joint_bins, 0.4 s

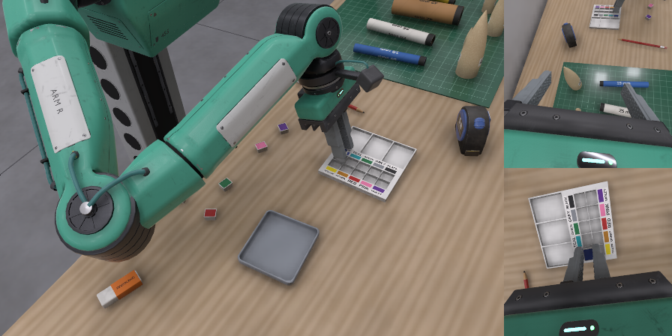R joints 63 35 -66 118 -124 103 74, 548 -123 35, 31 -1 -95, -3 -100 0, 15. L joints 52 53 -27 103 104 -85 126, 590 263 200, 18 -73 -66, -97 -2 -23, 110. Torso joints 566. Camera 748 -602 561, -43 51 -74, 83 55 -10

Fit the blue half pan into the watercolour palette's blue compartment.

127 128 128 128 127 127 128 24 128 128 128 128 128 128 128 255 128
